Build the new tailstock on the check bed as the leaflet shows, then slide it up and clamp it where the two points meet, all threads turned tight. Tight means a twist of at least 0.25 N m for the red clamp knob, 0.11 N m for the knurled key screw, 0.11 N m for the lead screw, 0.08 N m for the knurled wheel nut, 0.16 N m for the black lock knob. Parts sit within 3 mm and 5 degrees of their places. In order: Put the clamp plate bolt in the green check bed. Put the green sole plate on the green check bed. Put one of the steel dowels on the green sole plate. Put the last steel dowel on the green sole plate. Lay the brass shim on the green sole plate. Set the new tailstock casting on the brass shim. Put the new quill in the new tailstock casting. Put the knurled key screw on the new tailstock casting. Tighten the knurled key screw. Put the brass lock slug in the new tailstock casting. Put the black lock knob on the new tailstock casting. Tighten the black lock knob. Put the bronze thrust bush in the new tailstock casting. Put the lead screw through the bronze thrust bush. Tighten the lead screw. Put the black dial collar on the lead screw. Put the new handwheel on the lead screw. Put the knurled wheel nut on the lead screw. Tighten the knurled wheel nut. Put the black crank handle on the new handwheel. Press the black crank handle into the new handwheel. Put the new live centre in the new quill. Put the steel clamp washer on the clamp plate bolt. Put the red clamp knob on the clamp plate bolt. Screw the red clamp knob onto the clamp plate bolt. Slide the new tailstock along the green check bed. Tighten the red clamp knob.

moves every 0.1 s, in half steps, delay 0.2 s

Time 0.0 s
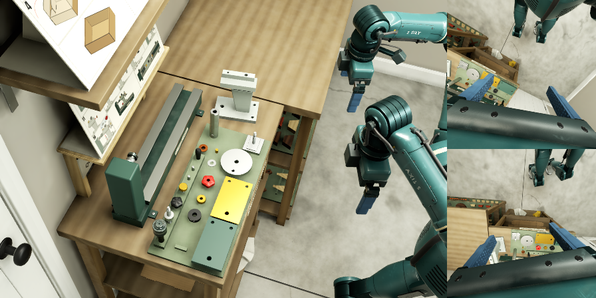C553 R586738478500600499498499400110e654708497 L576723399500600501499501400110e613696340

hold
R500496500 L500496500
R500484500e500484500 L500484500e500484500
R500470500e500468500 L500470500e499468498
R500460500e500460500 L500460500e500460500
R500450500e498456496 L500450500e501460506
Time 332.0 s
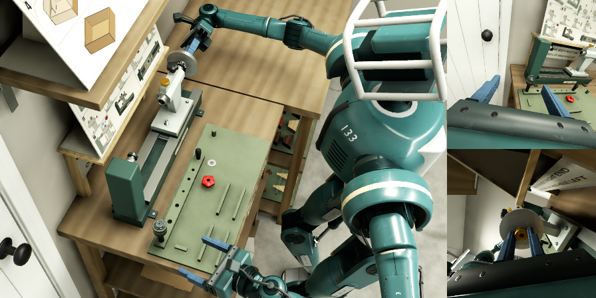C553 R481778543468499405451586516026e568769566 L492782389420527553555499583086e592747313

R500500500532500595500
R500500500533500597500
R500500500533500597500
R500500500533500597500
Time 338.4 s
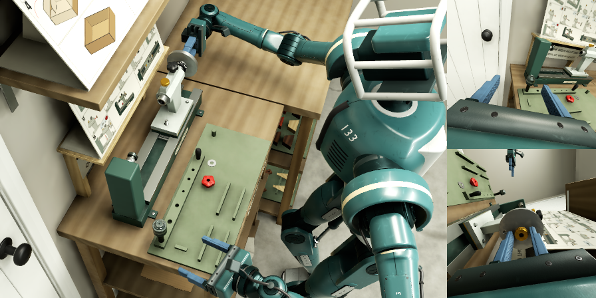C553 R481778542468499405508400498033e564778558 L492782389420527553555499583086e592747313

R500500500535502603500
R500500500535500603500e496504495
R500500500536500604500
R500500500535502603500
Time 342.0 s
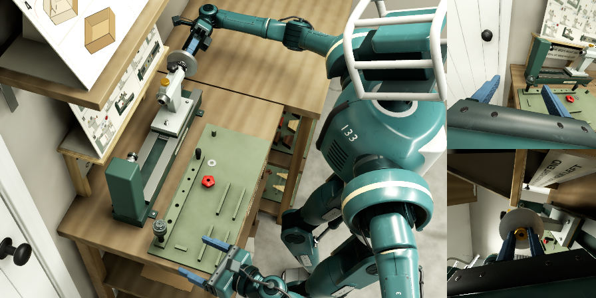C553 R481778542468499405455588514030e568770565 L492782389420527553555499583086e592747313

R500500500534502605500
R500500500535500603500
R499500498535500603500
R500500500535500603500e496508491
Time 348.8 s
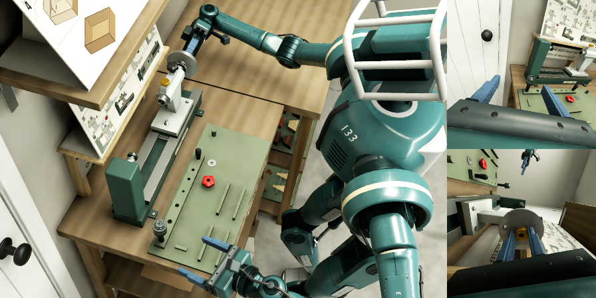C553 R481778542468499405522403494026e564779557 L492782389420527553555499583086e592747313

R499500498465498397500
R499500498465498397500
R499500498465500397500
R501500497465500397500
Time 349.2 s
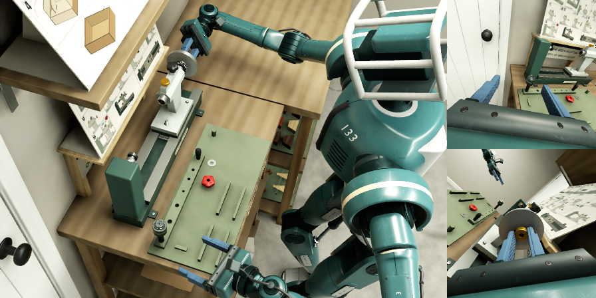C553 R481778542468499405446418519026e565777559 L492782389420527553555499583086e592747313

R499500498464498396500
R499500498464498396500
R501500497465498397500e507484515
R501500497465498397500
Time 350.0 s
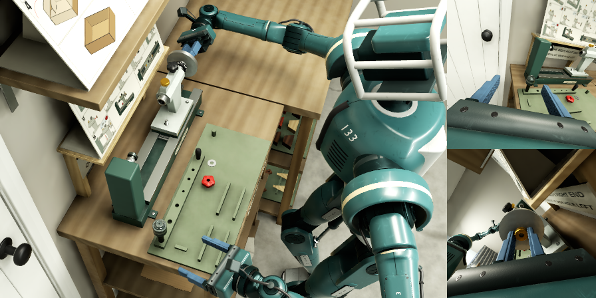C553 R481778542467499405428566524026e568772564 L492782389420527553555499583086e592747313

R499500498480498441500
hold
R501500497498498496500
hold
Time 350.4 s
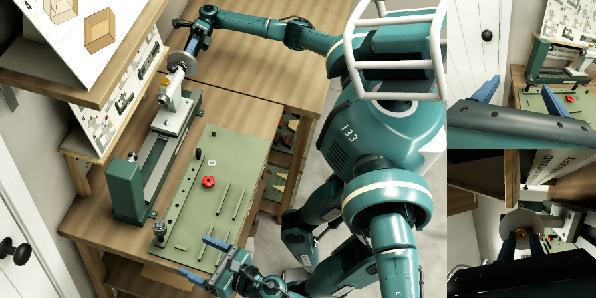C553 R481778542468500405476597508026e568769566 L492782389420527553555499583086e592747313

hold
R499500498514500542510
R499500498529500584508
R499500498532500595500e497508493
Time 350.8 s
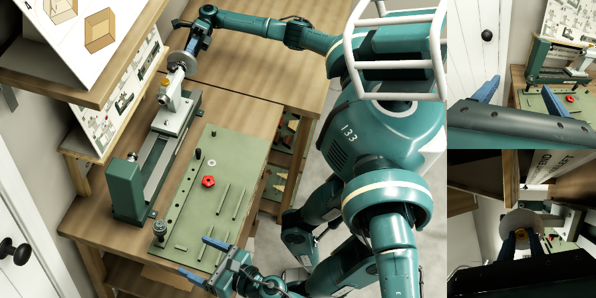C553 R481778542468500405472596509026e568769566 L492782389420527553555499583086e592747313

R500500500532500595500
R501500502532500595500
R500500500532500595500
R500498500532500595500
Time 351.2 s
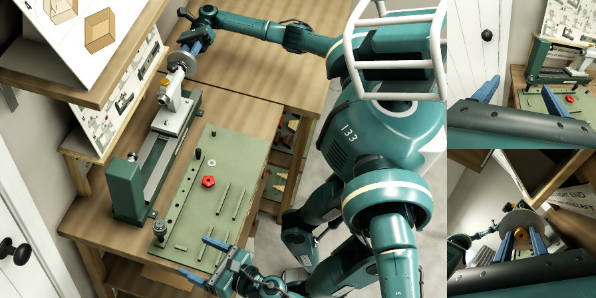C553 R481778541468499405417549528034e567772564 L492782389420527553555499583086e592747313

R500498500532500595500
R500500500532502595500
R500500500532502595500
R500500500534500595500e498506495
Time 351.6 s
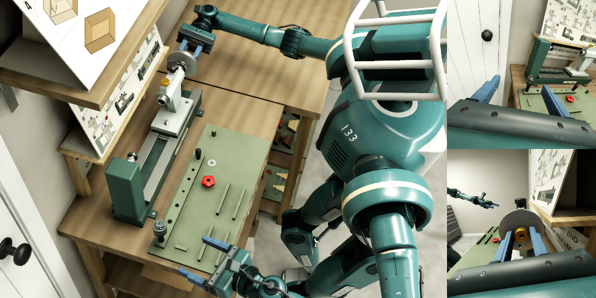C553 R481778541468499405409474531034e566775561 L492782389420527553555499583086e592747313

R500500500534500595500
R501500502532500595500
R500500500532500595500
R500500500533502597500
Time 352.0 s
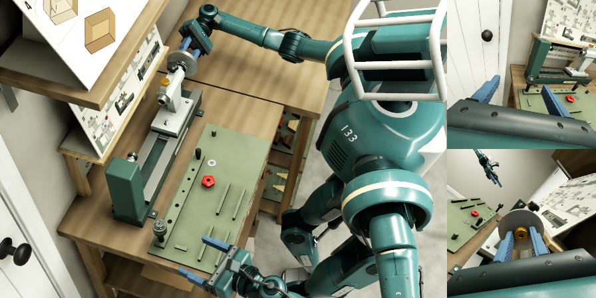C553 R481778541468499405452414517034e565777560 L492782389420526553555499583086e592747313

R500500500533502597500
R500500500534500595500
R500500500534500595500e496502495
R500500500532500595500
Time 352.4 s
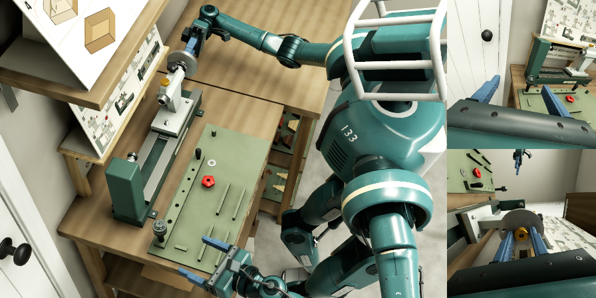C553 R481778541468499405523403493034e564779557 L492782389420527553555499583086e592747313

R500500500532500595500
R500500500532502595500
R500500500534502595500
R500500500534500595500
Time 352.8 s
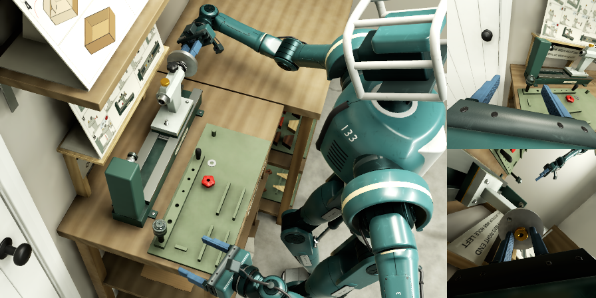C553 R481778541469499405581447474034e563780555 L492782389420527553555499583086e592747313

R500500500528500582485
R499500498505500515500
R500500500482500445500e507494510
R500500500470500413500
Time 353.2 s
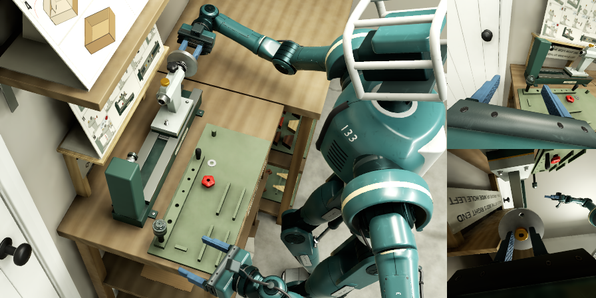C553 R481778541468499405595508468027e561781553 L492782389420527553555499583086e592747313

R500500500466500405500
R500500500468498405500
R500500500469498406490
R500500500469500406500
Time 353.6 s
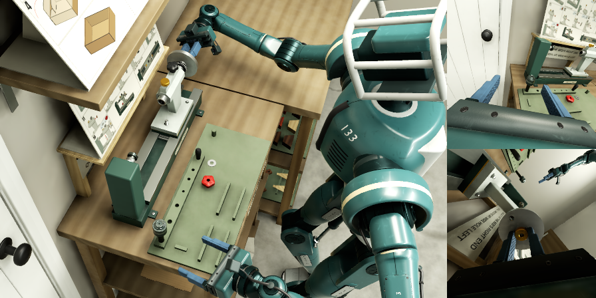C553 R481778541468499405578443474025e563781555 L492782389420527553555499583086e592747313

R500500500468500405500
R500500500466498405500e508490514
R502500499467498407500
R502500499469498406500
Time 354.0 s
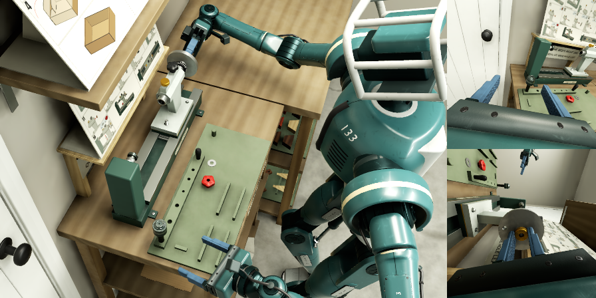C553 R481778541468499405519402494025e564779556 L492782389420527553555499583086e592747313

R501500497469498406500
R501500497467498407500
R501500497467498407500
R499498498469498406500
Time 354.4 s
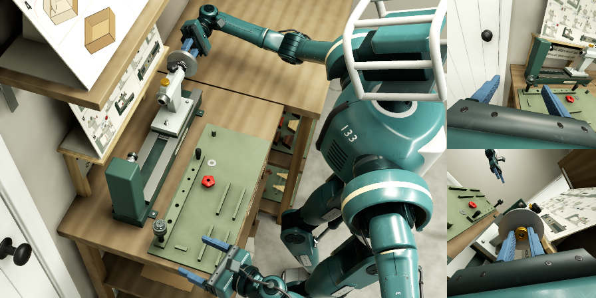C553 R481778541468499405450415517025e565777559 L492782389420527553555499583086e592747313

R499498498469498406500
R501500497469500406500e508486514
R501500497468500409500
R501500497474498422500
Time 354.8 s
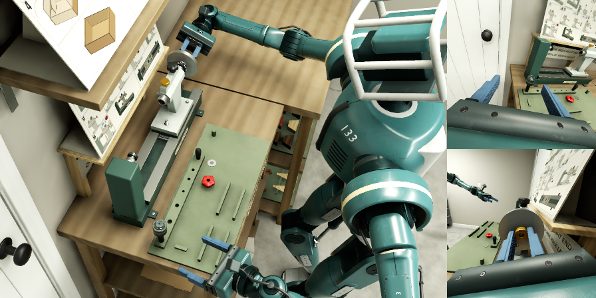C553 R481778541468499405408474531025e566776561 L492782389420527553555499583086e592747313

R499498498478498435500
R499500498479498439500
R499500498479498439500
R499500498480500441500
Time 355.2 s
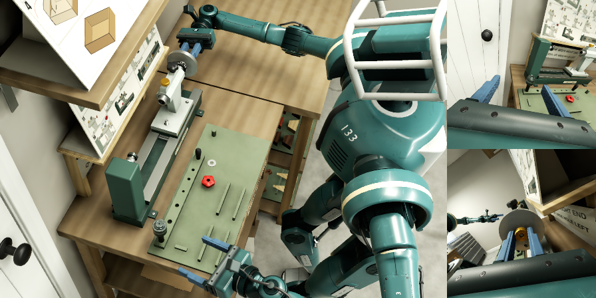C553 R481778541468499405410532530026e567773563 L492782389420527553555499583086e592747313

R499500498482500445500
R502502499488500464500
hold
hold
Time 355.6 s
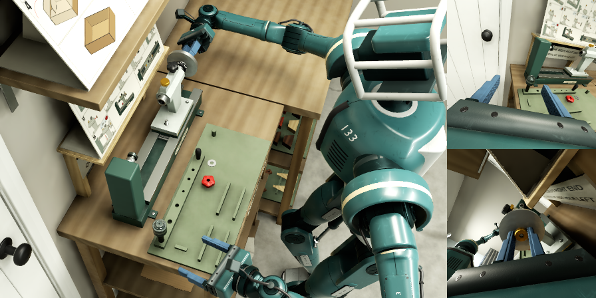C553 R481778541468499405431569523026e567772564 L492782389420527553555499583086e592747313

R500500500505500511500
R499500498508500523500
R500500500506500519500
hold
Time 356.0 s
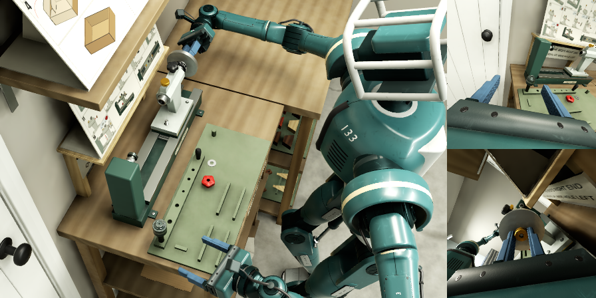C553 R481778541468499405429566524026e567772564 L492782389420527553555499583086e592747313

hold
R499500498
R498498496501500502512
hold
hold
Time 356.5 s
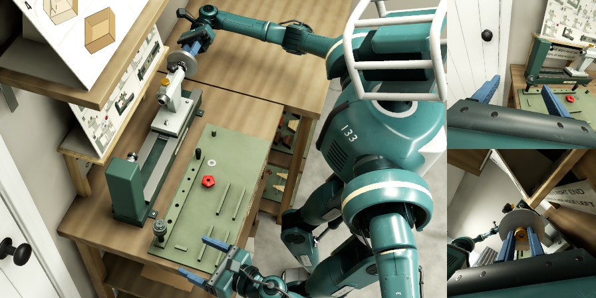C553 R481778541468499405425561525026e567772564 L492782389420527553555499583086e592747313

hold
R501500502
R503500512
R509502525503500501496
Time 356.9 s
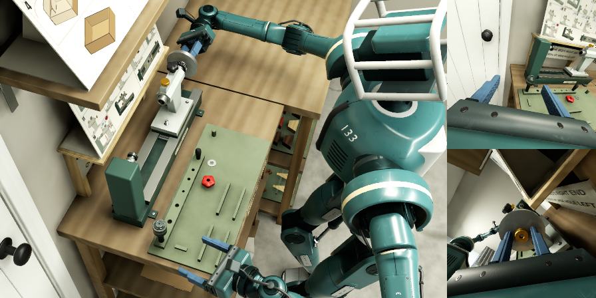C553 R481778541468499405425561525038e567772564 L492782389420527553555499583086e592747313

R526510530516498506500
R544520524534496511500e541478532
R555530501548494514500e573470542
R564538476556492517500e588462546
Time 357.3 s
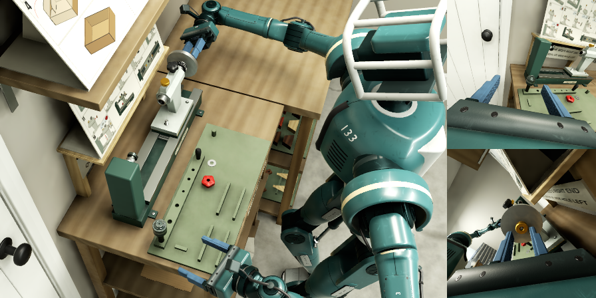C553 R485779546469506405422556529034e569771565 L492782389420527553555499583086e592747313

R563542450558490518500
R559542432560486517500
R550540421558482516500
R539538415556478512500
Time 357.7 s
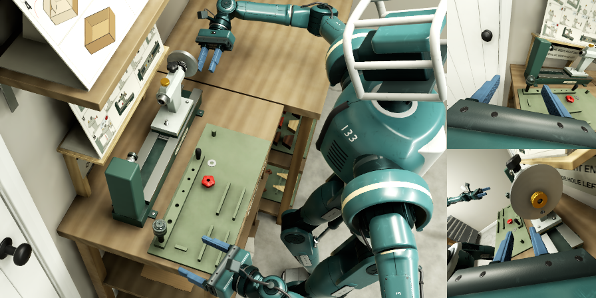C553 R498788539472542414414530543034e586762575 L492782389420526553555499583086e592747313

R526538412555476510500
R513534411554474509500
R498530413553472507500
R484530415554470504500
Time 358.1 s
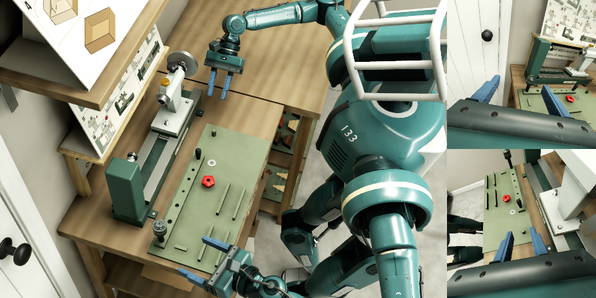C553 R506796520480573435406504533034e590754578 L492782389420527553555499583086e592747313

R470530419554470502500
R461530423553468500500
R458534427550466495500
R456538432547466492500
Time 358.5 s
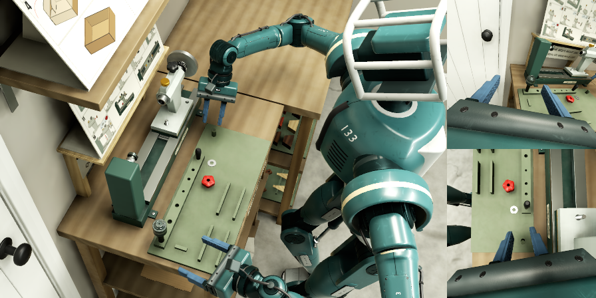C553 R502803501490593466401492509034e569767568 L492782389420527553555499583086e592747313

R465534446539472494500
R477526462529480496500
R490514483514490498500
R498506495
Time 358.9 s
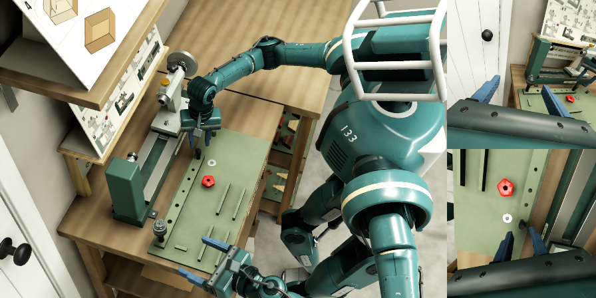C553 R493810487499600497401499484034e544771546 L492782389420527553555499583086e592747313

hold
hold
R503506501
R503514503
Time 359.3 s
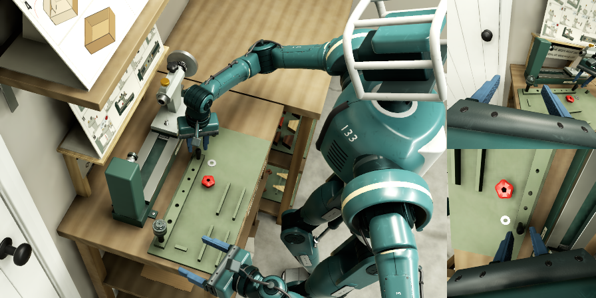C553 R493812486500600501402500481034e541771542 L492782389420527553555499583086e592747313

R503520501
R501524502
R500522500
R500520500
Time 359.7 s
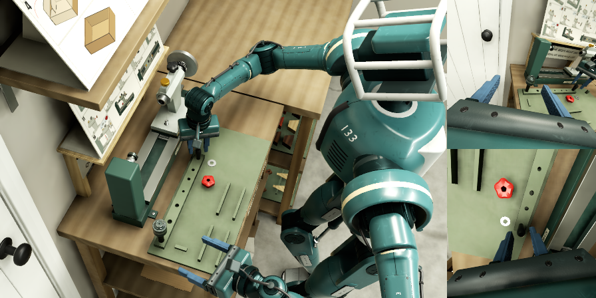C553 R493815486500600500402500481034e542772542 L492782389420527553555499583086e592747313

R500516500
R500512500
R500506500
hold
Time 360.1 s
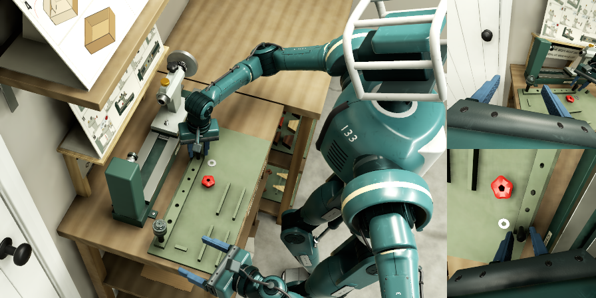C553 R493819486500600500402500481034e543773542 L492782389420527553555499583086e592747313

hold
R500500500500498500466
hold
R500500500500500500500
hold
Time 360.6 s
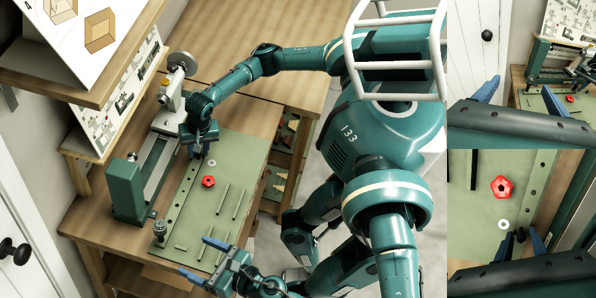C553 R493820486500600500402500480028e543774542 L492782389420527553555499583086e592747313

hold
hold
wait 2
R500488500
R501474502
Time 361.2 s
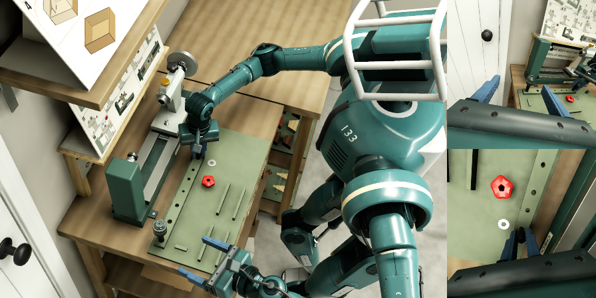C553 R493820486500600500402500480017e543774542 L492782389420527553555499583086e592747313

R508460507495500502500
R516452517485500505500
R532450536469500509500e557484578
R544452555457500512500
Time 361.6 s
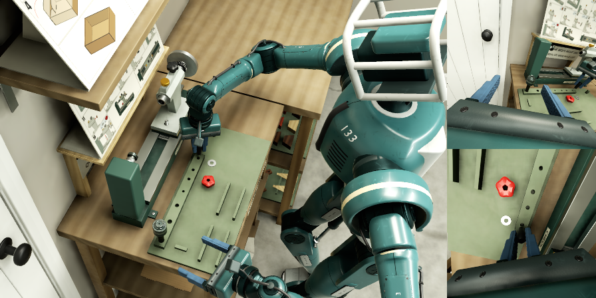C553 R494813487498600497402498480017e543772544 L492782389420527553555499583086e592747313

R546460569452500515500
R541470576450500516500
R531478580450498516500
R522482584450498516500
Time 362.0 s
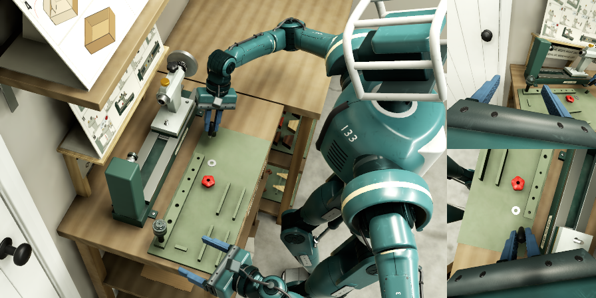C553 R503804500488593465403481484017e562768564 L492782389420526554555499583086e592747313

R510486590450500516500
R498486593450500516500
R486482592450500516500
R475478592451500518500
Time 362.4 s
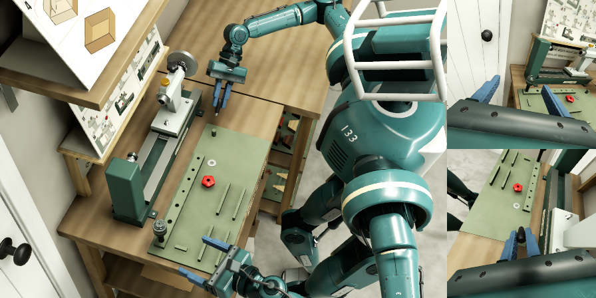C553 R507800520478571433406466494017e589753578 L492782389420526554555499583086e592747313

R463474589451500518500
R453470580451500518500
R442468561453498517500
R433468545455498516500
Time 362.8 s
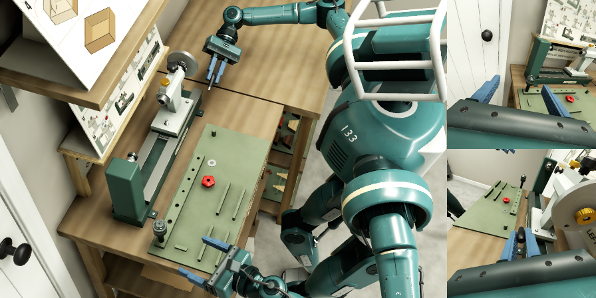C553 R501795541469538413412454511017e592757578 L492782389420527553555499583086e592747313

R434472525462498513500
R444476507469498509500
R463484497483498506500
R484492494494498501500
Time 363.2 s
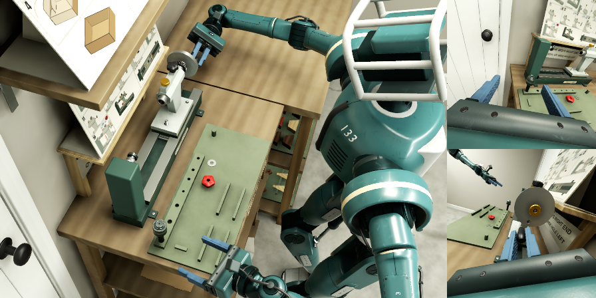C553 R487788550467505406417451526017e572771567 L492782389420527553555499583086e592747313

hold
R499500498500500500500
hold
R498500496
R498500490
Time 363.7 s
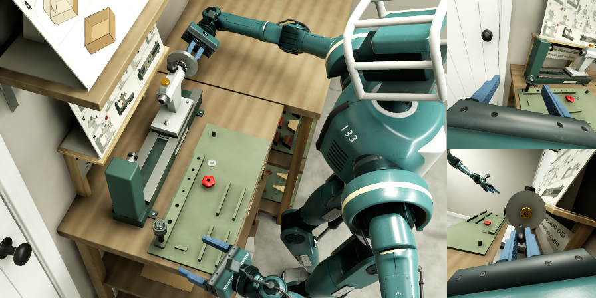C553 R484787550467500405418451528017e564771563 L492782389420527553555499583086e592747313

R497500488
R497500488
R498500490
R498500490
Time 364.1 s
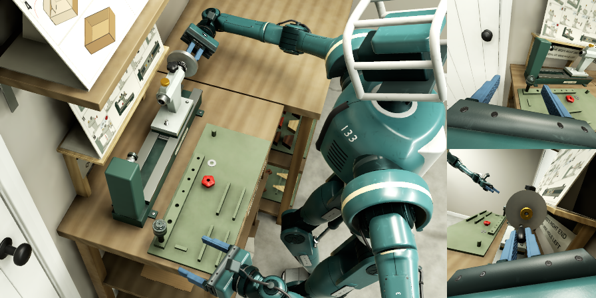C553 R483787548467500405418451528017e565772563 L492782389420527553555499583086e592747313

R497498488
R497500488
R496500491
R498500495
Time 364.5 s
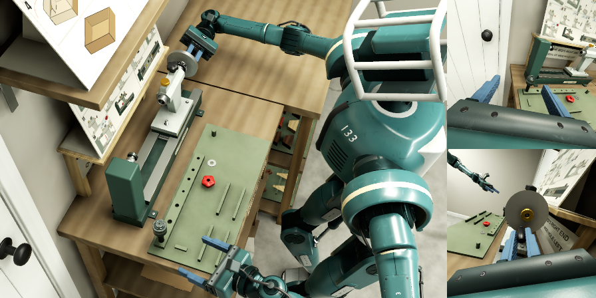C553 R483787546468500405418451528017e566772563 L492782389420527553555499583086e592747313

hold
hold
R499500498500498500515
hold
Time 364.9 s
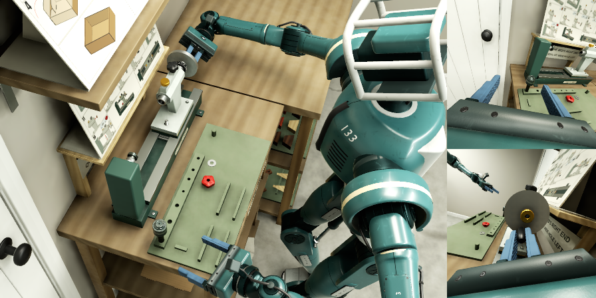C553 R482787544467500405418451529017e566773563 L492782389420527553555499583086e592747313

hold
hold
R501500502
R505500511
R509500525
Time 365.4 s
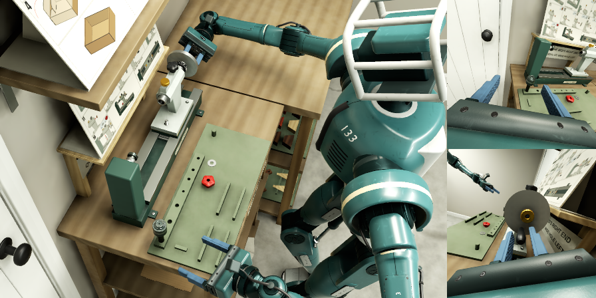C553 R482787544468500405417451528032e565773563 L492782389420527553555499583086e592747313

R512500536504500505500
R516502541509500511500
R517508532525500531500
R515516519543500553500
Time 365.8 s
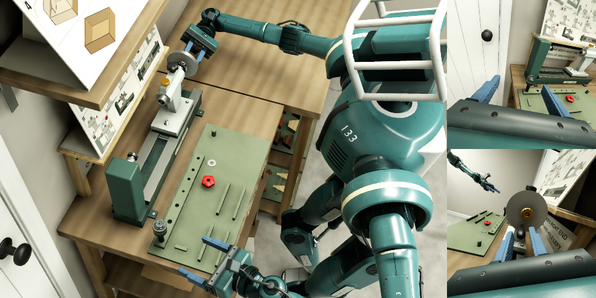C553 R484787549468501405418450527032e564771563 L492782389420527553555499583086e592747313

R515518513553500564500e549492526
R514516511555498565500
R512516508555498565500
R511518504554498566500
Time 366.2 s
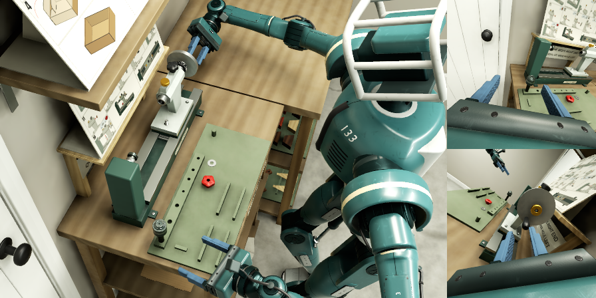C553 R488790554465516408442419508032e570769567 L492782389420527553555499583086e592747313

R512516501554496566500
R511516500555494565500
R509518496559490559500
R509520491563484553500e546488510
